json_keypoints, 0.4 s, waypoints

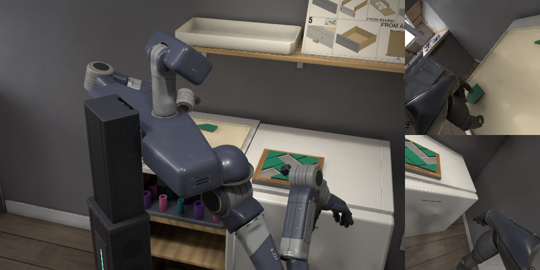R 382 -270 947, 0 0 -100, 100 0 0, 96, tips 15 -12 123, 21 106 124, 4 106 125, -13 107 122, -28 104 102. L 267 452 918, 0 0 -100, 32 -95 0, 38, tips 15 -10 124, 15 -83 125, 6 -44 74, -10 -40 66, -22 -39 60. Base. Camera -509 -1020 1808, 48 75 -46, 84 -54 1
{"right": {"points": [382.0, -270.2, 1067.1, 323.8, -269.8, 947.2, 439.8, -270.0, 947.0], "thumb": [14.9, -12.1, 123.1], "index": [21.1, 105.7, 124.2], "middle": [3.9, 106.3, 125.3], "ring": [-12.5, 106.7, 121.6], "little": [-28.2, 104.4, 102.2]}, "left": {"points": [266.9, 452.8, 1037.9, 276.7, 424.8, 918.0, 258.0, 480.0, 917.8], "thumb": [15.4, -10.0, 124.4], "index": [15.4, -83.1, 125.4], "middle": [6.2, -43.6, 73.8], "ring": [-10.1, -40.2, 66.0], "little": [-21.6, -39.1, 59.5]}, "base": [0.0, 0.0, 0.000]}

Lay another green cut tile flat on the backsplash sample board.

{"right": {"points": [382.2, -270.2, 1066.9, 324.2, -269.9, 947.0, 440.2, -270.0, 946.9], "thumb": [14.9, -12.0, 123.1]}, "left": {"points": [237.5, 495.5, 1017.2, 251.8, 470.0, 897.2, 224.1, 521.9, 897.2], "thumb": [15.4, -10.1, 124.4], "index": [15.4, -82.8, 125.3], "middle": [6.2, -43.6, 73.9], "ring": [-10.1, -40.3, 65.8], "little": [-21.5, -38.6, 59.0]}, "base": [-0.1, 0.0, 0.000]}
